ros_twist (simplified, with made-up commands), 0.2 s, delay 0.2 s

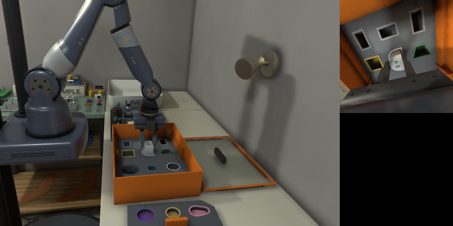R 408 -18 69, -1 0 -100, 100 0 -1, 36. Base. Camera 269 -869 533, 23 90 -36, 97 -22 7

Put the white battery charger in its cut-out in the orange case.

twist: {linear: {x: 0.002, y: -0.004, z: -0.020}, angular: {x: 0.00, y: 0.00, z: 0.00}}
gripper: {position: 0.025}
cmd_vel: {linear: {x: 0.000, y: 0.000}, angular: {z: 0.00}}
